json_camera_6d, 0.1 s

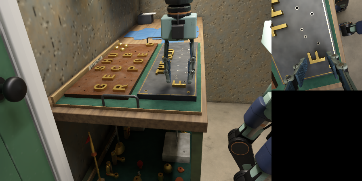R 136 -46 689, 9 89 45, 96 3 -26, 52. Base. Camera 1202, -9 -89 -46
{"arm": {"position": [0.136, -0.046, 0.689], "rotation": [0.248, -0.460, 0.853, 0.965, 0.035, -0.261], "gripper": 0.052}, "base": [0.000, 0.000, 0.000]}

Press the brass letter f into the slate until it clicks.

{"arm": {"position": [0.136, -0.049, 0.688], "rotation": [0.255, -0.460, 0.851, 0.963, 0.036, -0.269], "gripper": 0.030}, "base": [0.000, 0.000, 0.000]}
